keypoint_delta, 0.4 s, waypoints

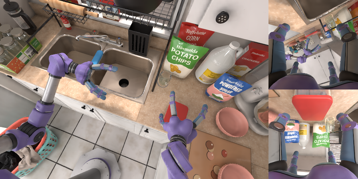R 248 629 179, 37 52 77, -49 -60 64, 195, tips 0 -110 179, 109 0 179, 0 109 179, -109 0 179. L -130 638 350, 91 33 -24, 14 29 94, 195, tips 0 110 179, 110 0 179, 0 -110 179, -110 0 179. Camera 1714, 2 90 43, 100 -2 0

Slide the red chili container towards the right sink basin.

R503504497480517468498540499t500500500i500500500m500500500r500500500 L620521532511545378419431462t500500500i500500500m500500500r500500500
